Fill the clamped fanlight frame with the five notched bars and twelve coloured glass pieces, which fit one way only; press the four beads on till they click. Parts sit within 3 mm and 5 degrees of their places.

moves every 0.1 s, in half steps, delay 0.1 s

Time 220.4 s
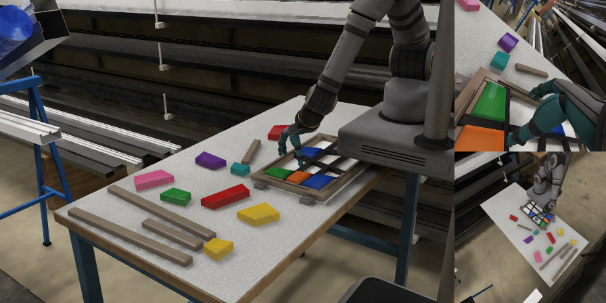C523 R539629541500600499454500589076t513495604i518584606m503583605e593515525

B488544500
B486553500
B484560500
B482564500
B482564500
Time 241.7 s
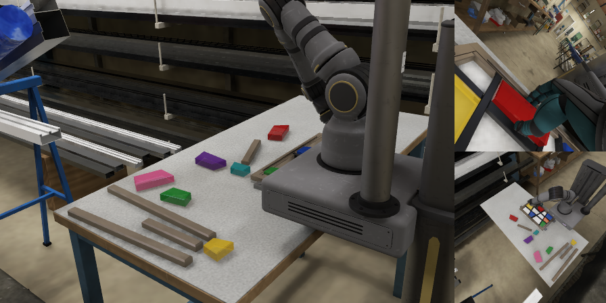C523 R581634549500600499576499435035t512514604i518561605m503562605e531527524

hold
hold
R498506500t500507499i500495499m500497499
R498504500t499500500i499500500m500499500e505502505
R498494500498500500500t500499500i500501500m500501500e506494499
R496480501t500499500i500502500m500502500
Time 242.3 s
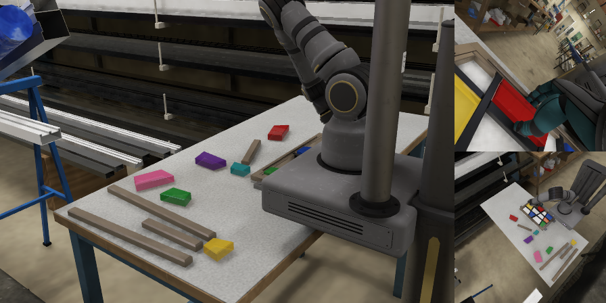C523 R581634549500600499576499435036t513513604i518561605m503562605e531527524

R484466501500492500500t500498500i500502500m500503500
R465460500500480500500t500497500i500506500m500505500
R431470499500458500500t500493500i500510500m500509500
R396484499500438500500t500495500
R366494499500420500500t500497500
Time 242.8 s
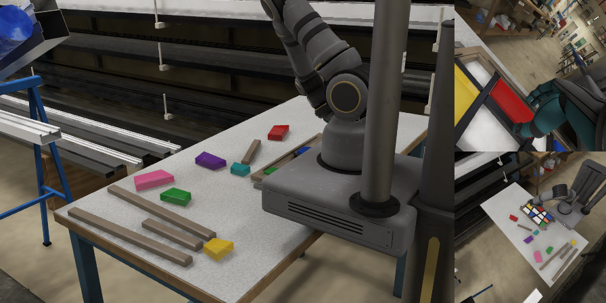C523 R574628549501600499585499447050t513507604i518570605m503570605e529521514

R350498498500410500500
R343500499500406500500
R342500497500406502500
R342500497500406502500
R342500497500404502500
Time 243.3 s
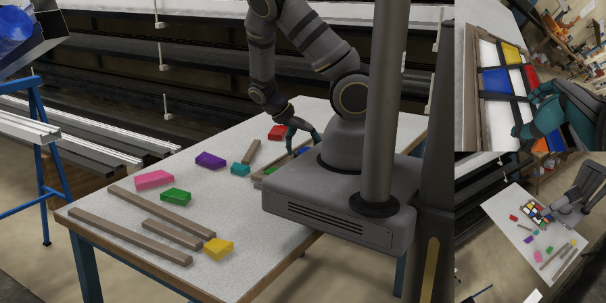C523 R541628549501600499599499512054t512506604i518573605m503572605e522518496

R343500499500406502500
R352502498500410502500
R372506500500422502500
R400514499500438502500e487512485
R437520500500462502500
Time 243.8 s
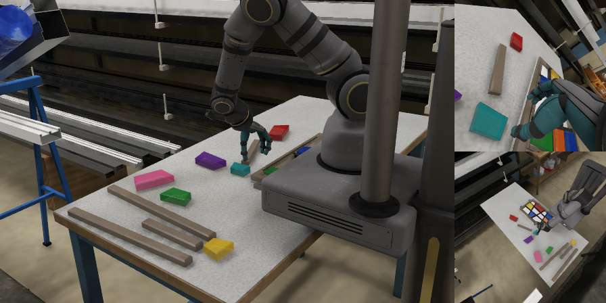C523 R510628548501600500571499570054t512506604i518573605m503573605e519520487

R469524502500480502500
R489518502
hold
hold
hold
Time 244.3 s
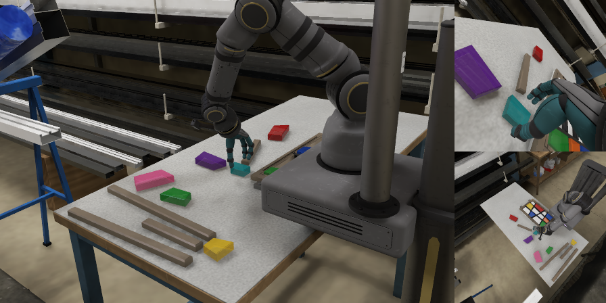C523 R503632548500600500561500579054t512506604i518573605m503573605e517523487

hold
hold
R502498502
hold
hold
R502500502
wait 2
R501514504t500506500i500495500m500495500
R501528504
R501534504t500506500i500495500m500495500
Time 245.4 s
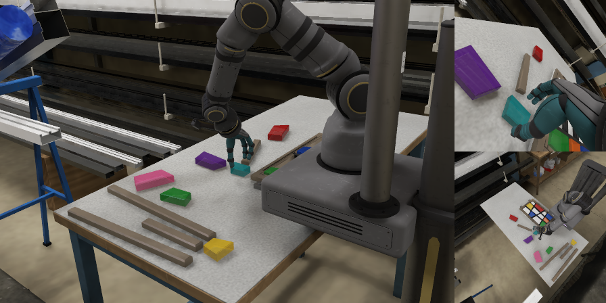C523 R504632548500600500561500579052t513507604i518571605m503571605e517523487

R502526502502500500500t500505500i500495500m500495500
R502514502t500504500i500495500m500495500
Rt500504500i500495500m500495500
Rt500504500i500495500m500495500
Rt500504500i500495500m500495500
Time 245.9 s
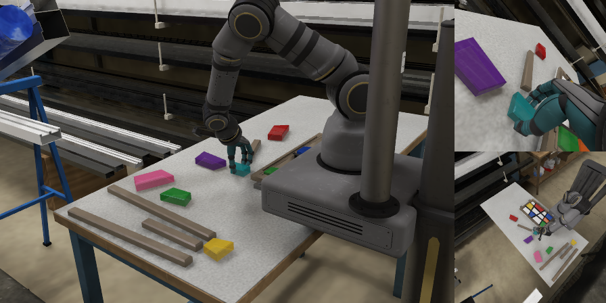C523 R504637549500600501561500579036t513514604i518563605m503563605e513527487

Rt500499500i500495500m500495500
Rt500503500i500498500m500499500
Rt501509498i500496499m500499499
Rt501516497i500494498m500498499
Ri500493498
Ri500491498m500495499
hold
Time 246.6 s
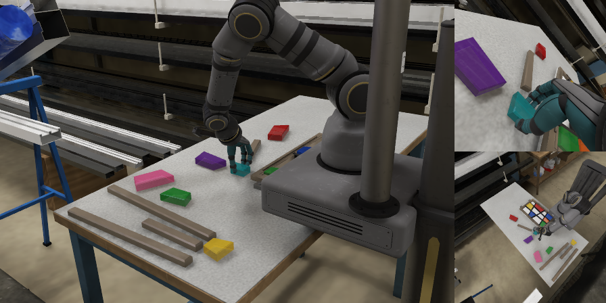C523 R504637549500600501561500579030t513517604i518560605m503560605e513527487

Ri499490498
hold
R500498500
R500484500
R500468502
R505448507500498500500
R513440517498492500500
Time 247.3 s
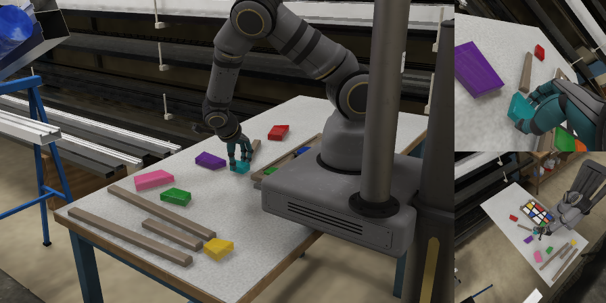C523 R504634549500600501561500579030t513517604i517560605m503560605e515525487

R533448539498480500500
R557466566500466500500
R585484589500450500500
R607492602500440500500
R626498597500434500500
